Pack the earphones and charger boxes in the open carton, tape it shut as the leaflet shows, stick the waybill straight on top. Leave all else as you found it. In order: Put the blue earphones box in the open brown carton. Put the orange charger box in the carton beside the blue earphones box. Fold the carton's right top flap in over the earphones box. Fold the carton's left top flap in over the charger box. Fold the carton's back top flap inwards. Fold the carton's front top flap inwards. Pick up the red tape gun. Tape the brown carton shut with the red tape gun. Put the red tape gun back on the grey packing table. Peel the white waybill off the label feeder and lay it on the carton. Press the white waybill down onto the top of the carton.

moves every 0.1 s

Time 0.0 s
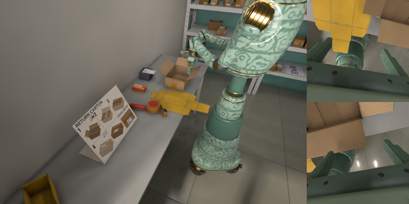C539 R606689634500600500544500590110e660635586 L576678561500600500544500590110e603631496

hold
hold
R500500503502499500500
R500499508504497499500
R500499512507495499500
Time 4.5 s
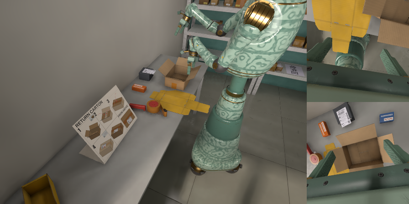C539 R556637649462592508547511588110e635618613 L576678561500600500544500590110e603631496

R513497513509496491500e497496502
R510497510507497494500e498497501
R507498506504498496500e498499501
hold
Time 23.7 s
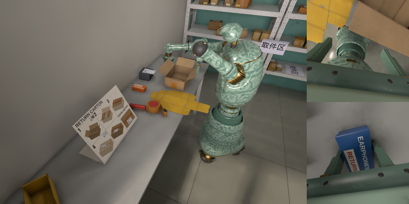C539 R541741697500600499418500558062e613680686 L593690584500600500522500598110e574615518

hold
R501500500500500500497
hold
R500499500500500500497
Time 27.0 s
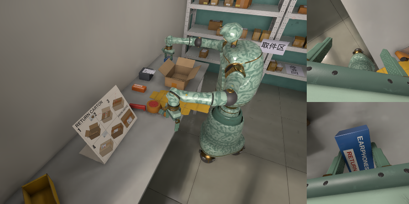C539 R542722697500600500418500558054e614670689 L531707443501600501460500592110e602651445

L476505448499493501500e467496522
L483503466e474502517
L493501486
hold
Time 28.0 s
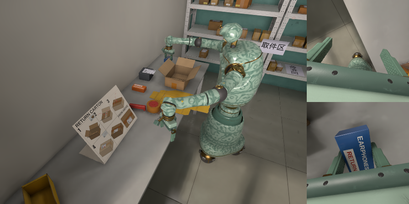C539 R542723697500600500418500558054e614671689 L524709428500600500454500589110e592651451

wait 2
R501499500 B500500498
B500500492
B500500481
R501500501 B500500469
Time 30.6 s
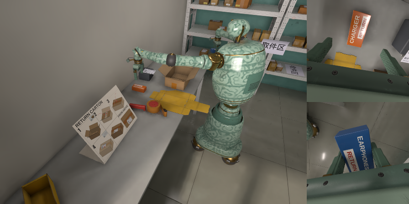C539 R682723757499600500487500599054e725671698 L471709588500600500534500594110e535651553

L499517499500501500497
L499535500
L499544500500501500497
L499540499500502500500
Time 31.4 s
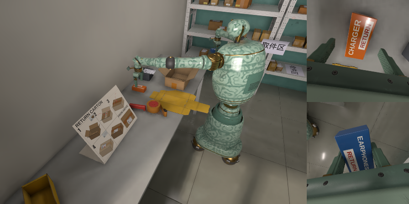C539 R681723757500600500487500599054e725671698 L471727587500600500536500593098e534658556

L500499499500500500497
hold
L501500500500500500497
hold
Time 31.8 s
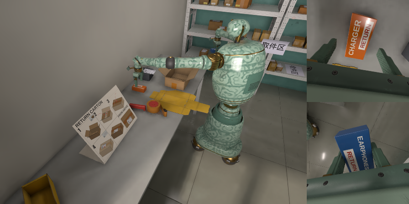C539 R681723757500600500487500599054e725671698 L471727587500600500536500593092e534658556

hold
L500499499
hold
L500499500
L501498501
hold
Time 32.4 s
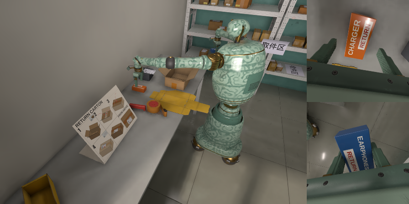C539 R681723757500600500487500599054e725671698 L471727587500600500536500593092e534658556

hold
hold
L500513499
L501526499
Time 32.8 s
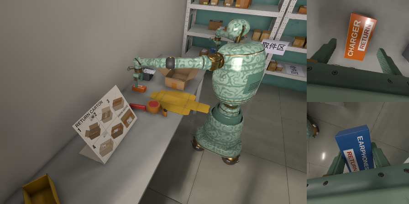C539 R681723757500600500487500599054e725671698 L471730587500600500536500593092e534659556

L501529499500501500500
L500524500
L500521500
L501520500
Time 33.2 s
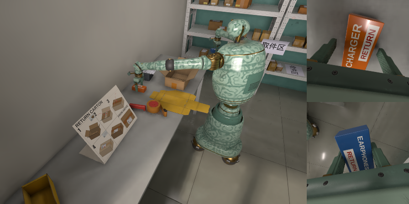C539 R681723757500600500487500599054e725671698 L471741587500600500537500593092e534664559

L501512500
L500504500
hold
hold
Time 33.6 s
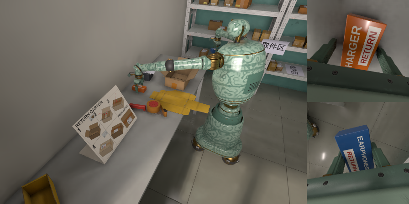C539 R681723757500600500487500599054e725671698 L471743587500600500537500593092e534666560

L500499499500500500497
hold
L501499499500500500497
hold
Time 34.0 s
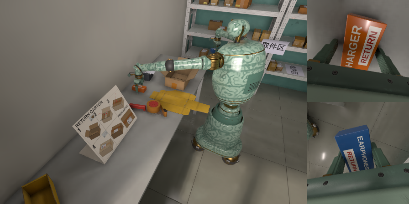C539 R681723757500600500487500599054e725671698 L471743587500600500537500593086e534666560

L500499500500500500497
hold
L500500500501500500497
hold
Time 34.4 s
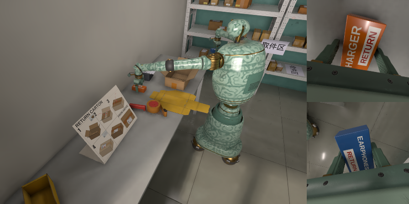C539 R681723757500600500487500599054e725671698 L471743587500600500537500593080e534666560

L501499499500500500497
hold
L500499499500500500497
hold
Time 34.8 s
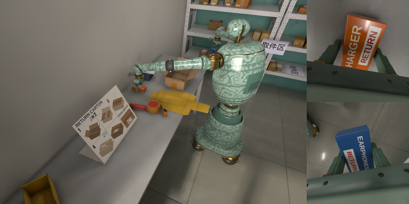C539 R681723757500600500487500599054e725671698 L471743587500600500537500593074e534666560

L500500500500500500497
hold
L501499500500500500497
hold
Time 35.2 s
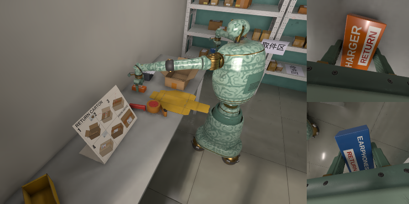C539 R681723757500600500487500599054e725671698 L471743587500600500537500593068e534666560

L500499499500500500497
hold
L500500500500500500497
hold
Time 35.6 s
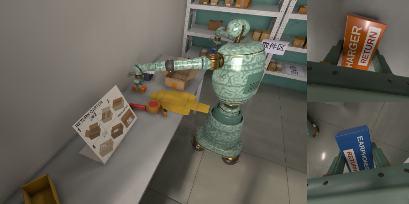C539 R681723757500600500487500599054e725671698 L471743587500600500537500593062e534666560

L501499499500500500497
L501499499
L500499499500500500497
L500500500
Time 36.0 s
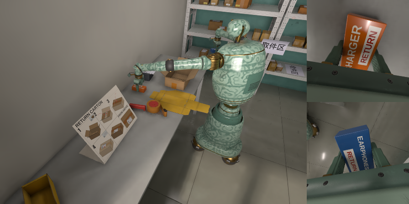C539 R681723757500600500487500599054e725671698 L471743587500600500537500593058e534666560

L500500500500500500497
hold
R497498497500501500500 L500500500501500500497
R481491483500507500500 L500500500501500500497
R465484468500513500500 L500497500
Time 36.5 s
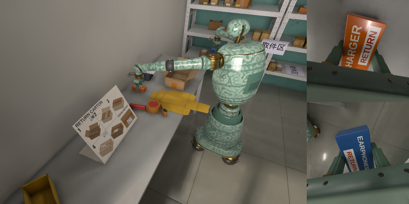C539 R678721754500600500491500600054e725670699 L471743587500600500537500593057e534666560

R456480461500516500500 L500481499500500500497e499487494
R455480460500517500500 L501462499e499479488
R455480459499517500500 L502452500e500478486
R455480459499516500500 L504451501500501500497e501480486
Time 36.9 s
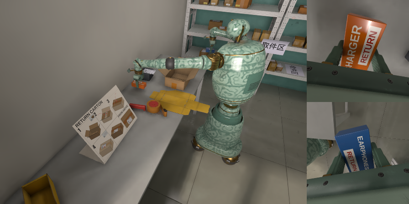C539 R659713738500600501515500599054e721666699 L471730587500600500537500593057e534659556

R455481460500516500500 L509450504500502500500
R454480460500517500500 L514445508500504500500
R454479459500517500500 L519443511500505500500
R454479460499517500500 L521445513500505500500
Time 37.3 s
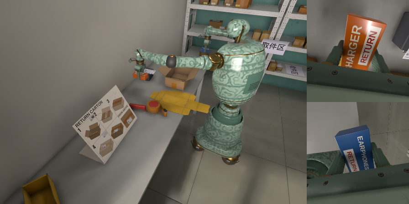C539 R640705721500600501538499592054e709658699 L476709591500600500541500591057e535652549

R455480460500517501500 L524452515500505500500
R456480461500516501500 L528459518500505500500
R456480461500516500500 L533468521500506499500
R454479461500517500500 L538475525500506499500e502489500
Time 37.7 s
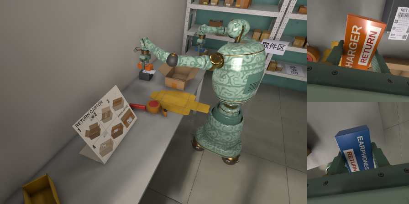C539 R621697704500600500559500581054e692649695 L487691599499600501548500588057e536647546

R454480461500517500500 L542485528499506499500e502490501
R458481463500516501500 L546491532500506500500e501492503
R474488476500510501500 L550496534500506500500
R491495491 L551498534500505499500
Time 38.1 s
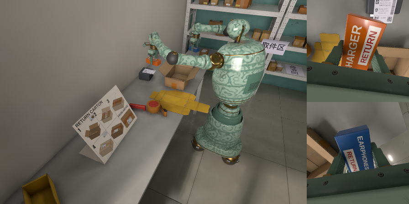C539 R604690690501600500575500566054e676642686 L505687611499600500555500583057e537644547

L551499535500505499500
L551499535500506499500
L550500533500506499500
L549499533500506499500
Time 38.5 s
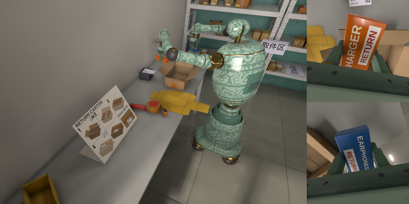C539 R604690690500600500575500566054e676642686 L526687626499600500562500579057e537640555

L549499533500507499500e504483529
L551500534500508499500e505485532
L552499535501509499500e507486536
L552499535501511499500
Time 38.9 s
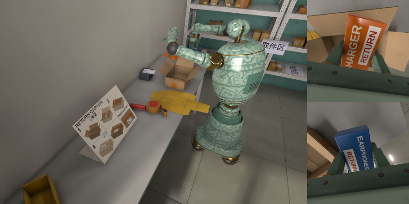C539 R604690690500600500575500566054e676642686 L546687640500600500570500572057e539633568

L535499522500508499500
L514500508
hold
hold
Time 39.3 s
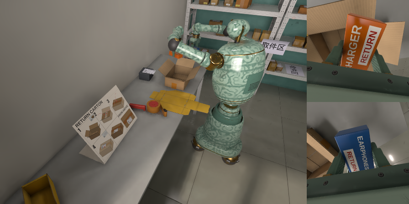C539 R604690690500600500575500566054e676642686 L554687646500600500575500567057e541631575

hold
hold
R501499500 L502499500
hold
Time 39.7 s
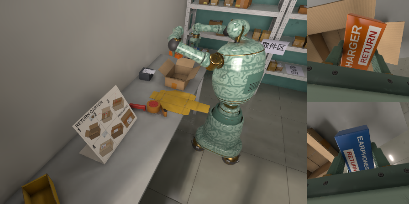C539 R604690690500600500575500566054e676642686 L554687646501600500575500567057e540631575

hold
R501499500
hold
hold
B499500503
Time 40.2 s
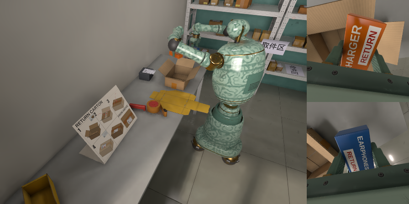C539 R604690690500600500575500566054e676642686 L555687646501600500575500567057e541631575

B496502515
B491503532
L500499497501500500500 B486504549
B482505561
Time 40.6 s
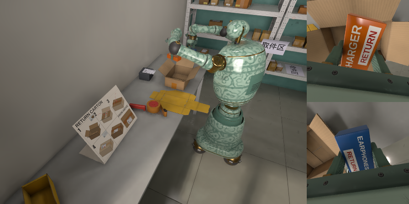C539 R593690677500600500567500574054e667642682 L548687628500600500567500574057e541631560

L501498498 B480506567
B480506569
B481505567
B482505561
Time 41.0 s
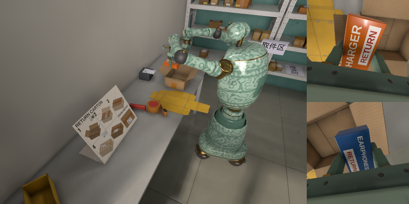C539 R575690650500600500551500586054e647642669 L541687593500600501551499586057e548631525

B485504549
B490503533
B496502516
hold
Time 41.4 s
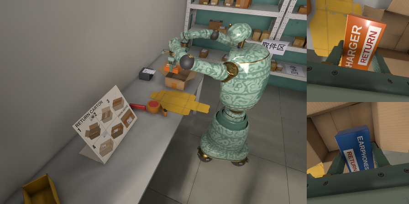C539 R570690637500600500544500590054e638642661 L541687578500600501544499590057e554631507

hold
hold
hold
hold
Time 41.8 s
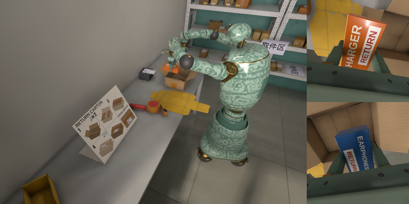C539 R570690638500600500544500590054e638642661 L541687578500600501544499590057e554631507

hold
R498522498500499500500
R496545495
R497555496
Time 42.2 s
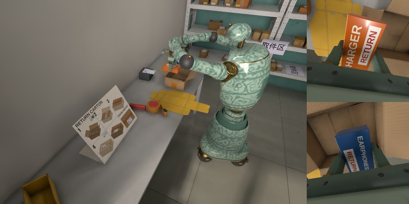C539 R568702637500600500543500590054e637648661 L541687578500600501544499590057e554631507

R499552498
R501550499
R501551499
R501546499
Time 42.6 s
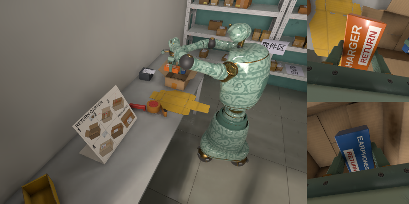C539 R568724637501600500544500590054e636661661 L541687578500600501544499590057e554631507

R501539499
R501530500
R501523500
R500517500
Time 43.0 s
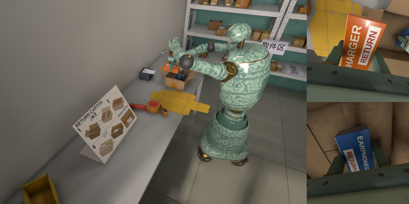C539 R568737637501600500544500590054e636670660 L541687578500600501544499590057e554631507

R500512499
R501506499
R501501500
hold
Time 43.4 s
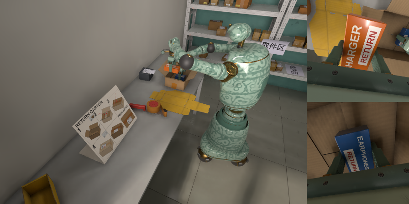C539 R568739636500600500544500590054e636672659 L541687578500600501544499590057e554631507

hold
hold
hold
R500499499
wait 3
R500500500500499500518
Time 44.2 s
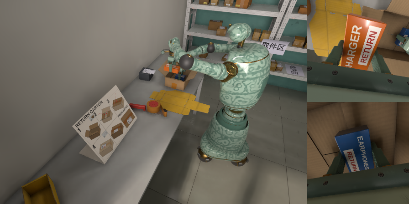C539 R568739636500600500544500590054e636672659 L541687578500600501544499590057e554631507

hold
hold
hold
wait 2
R501486499
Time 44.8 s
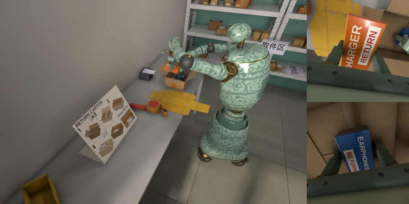C539 R568740636500600500543500590072e636672659 L541687578500600501544499590057e554631507

R500463500
R500445500
R501440500
R502440501500500500500 L508501512
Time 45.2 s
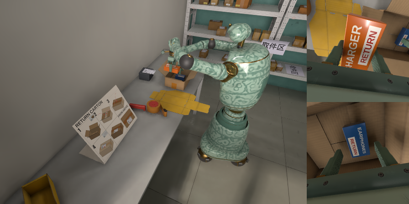C539 R568720636500600500543500590072e636661661 L541687578500600501544499590057e554631507

R502442502 L520504533
R506448511 L529506549
R511458523 L532507554
R517468535 L531510552500499500500
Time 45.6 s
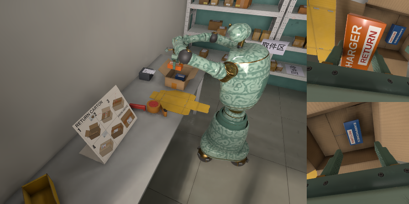C539 R570699641499600500543500590072e639648664 L550690595500600500544500590057e554629524

R522475544 L528516547
R523483546497500501500 L521527535
R521491543491500504500 L512541520
R519500537485500507500 L505553509
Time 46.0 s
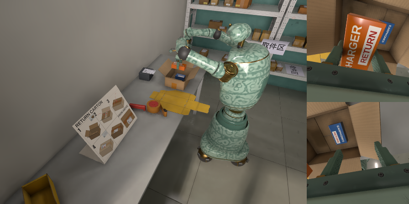C539 R578691658498600497542504590072e652646677 L559699610500600499543501590057e555633540

R517507533479500509500 L501559503
R516510533476500511500 L500560500
R515511532475500512500 L500556500
R512509524481500509500 L500548499
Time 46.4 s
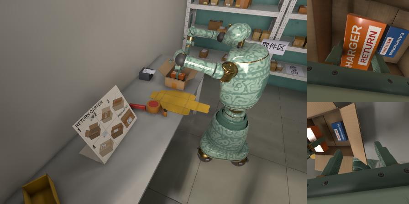C539 R586695674482591462538542582072e667658688 L559726612500600500543500590057e552647544

R507504512491500504500 L499538499
R502500502 L499528499
R500499498500500500500 L500519499
L501511499
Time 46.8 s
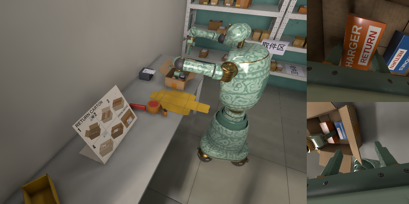C539 R588696677478587455536550579072e669661689 L559740611500600500543500590057e552655546

hold
L500500499
hold
hold
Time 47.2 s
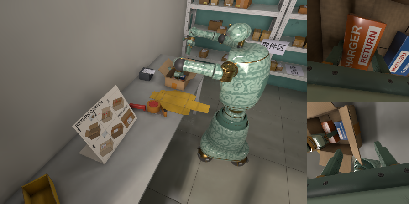C539 R588696677479587455537550578072e669661689 L559741611500600500543500590057e551656546

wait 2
L500498498
R501499499
hold
L500499500
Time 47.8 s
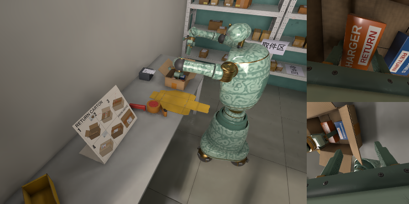C539 R588696677479587455537550579072e670661689 L559741611500600500543500590057e551656545

hold
R500500499500500500460 L500500500500500500518
R500500499500500500460
R500500499500500500460
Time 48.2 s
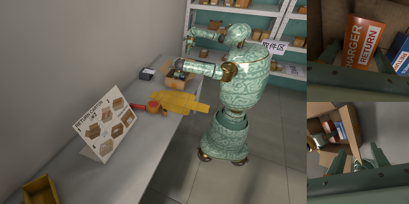C539 R588696677479587455537550578055e669661689 L559741611500600500543500590075e551656545

R501499499500500500460
hold
R501499500 L501499499
hold
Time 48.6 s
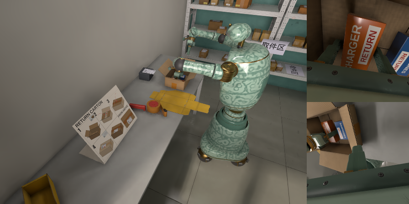C539 R588696677479587455537550578000e670661689 L559741611500600500543500590075e551656545

hold
L500495500
L501472500
L501447499
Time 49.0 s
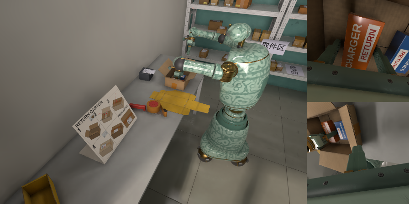C539 R588696677479587455537550578000e669661689 L559736611500600500543500590075e551654545

L501434499
L501433498
L499436495
L496441488
